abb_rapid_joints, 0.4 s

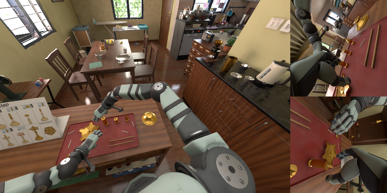R joints 95 10 66 66 27 -26 -137, 584 59 977, 41 14 -90, -36 93 -2, 61, tips 13 4 104, 20 74 105, 5 80 105, -9 34 56. L joints 100 51 35 130 -22 38 -111, 447 112 951, 40 -10 -91, -63 69 -36, 52, tips 13 -7 105, 18 -72 105, 3 -72 105, -10 -72 102. Torso joints 814. Base. Head -27 46. Camera 127 -36 1549, 62 -32 -72, -46 -89 0
T_ROB_R: MoveAbsJ [94.8,10.3,66.4,66.1,26.7,-25.7,-137.4], vmax, fine, tool0;
T_ROB_R: g_MoveTo 60.7;
T_ROB_R: Set_thumb [12.8,3.7,104.2];
T_ROB_R: Set_index [20.1,74.2,105.0];
T_ROB_R: Set_middle [5.0,79.8,105.2];
T_ROB_R: Set_ring [-8.6,33.9,55.5];
T_ROB_L: MoveAbsJ [99.6,50.9,34.8,130.2,-21.9,38.5,-111.5], vmax, fine, tool0;
T_ROB_L: g_MoveTo 52.2;
T_ROB_L: Set_thumb [12.6,-6.8,104.7];
T_ROB_L: Set_index [17.8,-71.7,105.1];
T_ROB_L: Set_middle [3.5,-71.6,105.3];
T_ROB_L: Set_ring [-10.4,-72.5,102.2];
Set_torso [814.0];
Set_base [0.0,0.0,0.0];
Set_head [-27.5,45.8];

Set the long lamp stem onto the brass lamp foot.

T_ROB_R: MoveAbsJ [93.2,9.9,65.5,65.1,25.4,-25.3,-137.9], vmax, fine, tool0;
T_ROB_R: g_MoveTo 44.4;
T_ROB_R: Set_thumb [12.8,11.7,104.2];
T_ROB_R: Set_index [20.1,66.8,104.9];
T_ROB_R: Set_middle [5.0,71.8,105.2];
T_ROB_R: Set_ring [-8.5,34.0,55.6];
T_ROB_L: g_MoveTo 52.4;
T_ROB_L: Set_thumb [12.7,-6.6,104.7];
T_ROB_L: Set_index [17.7,-71.9,105.1];
T_ROB_L: Set_middle [3.4,-72.0,105.3];
T_ROB_L: Set_ring [-10.5,-72.9,102.1];
Set_base [0.0,0.1,0.0];
